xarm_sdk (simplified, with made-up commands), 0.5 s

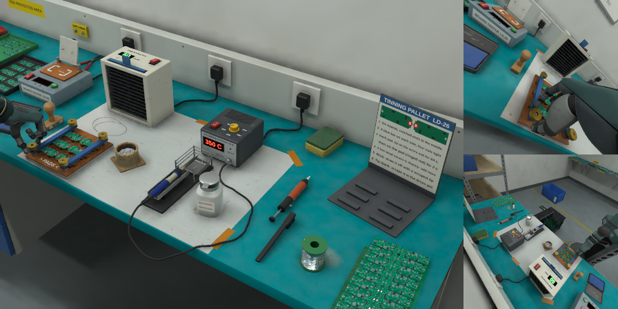R 400 301 49, 0 0 -100, 77 63 0, 14, tips 7 25 125, 24 66 126, 6 44 71. Base. Camera 832 -947 917, 6 80 -60, 100 -7 0
arm.set_servo_cartesian([399.6, 300.6, 48.8, -179.9, -0.2, 129.3])
arm.set_gripper_position(128)
arm.move_thumb(6.7, 25.3, 124.6)
arm.move_index(23.8, 65.8, 125.7)
arm.move_middle(6.2, 43.7, 71.0)
base.move(0.0, 0.0, 0.0)

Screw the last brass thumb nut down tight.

arm.set_servo_cartesian([399.9, 300.6, 49.0, -179.9, -0.2, 129.3])
arm.set_gripper_position(0)
arm.move_thumb(8.7, 39.3, 124.1)
arm.move_index(26.0, 50.3, 123.5)
arm.move_middle(6.2, 43.7, 70.3)
